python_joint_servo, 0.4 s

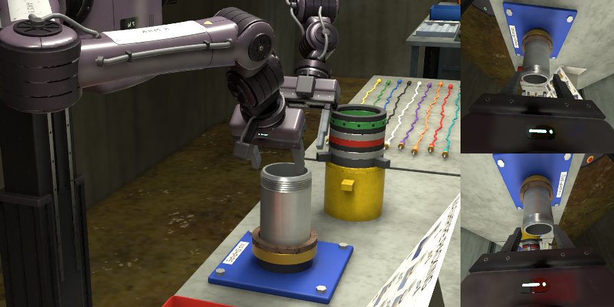R joints 70 54 -76 116 -61 7 58, 422 -54 225, -1 60 -80, -100 -2 -1, 66. L joints 96 60 -108 119 -46 15 62, 421 90 225, 1 -59 -80, 100 2 0, 66. Torso joints 829. Camera 746 -1101 583, -35 89 -30, 93 36 0
right.servo_j([1.219, 0.936, -1.327, 2.018, -1.071, 0.124, 1.019])
right.gripper.move(0.066)
left.servo_j([1.676, 1.054, -1.882, 2.077, -0.797, 0.260, 1.080])
left.gripper.move(0.066)
torso.move(0.829)

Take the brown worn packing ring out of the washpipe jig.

right.servo_j([1.178, 0.840, -1.465, 1.913, -1.080, -0.050, 0.955])
left.servo_j([1.575, 0.840, -1.961, 1.976, -0.797, 0.052, 1.102])
torso.move(0.827)
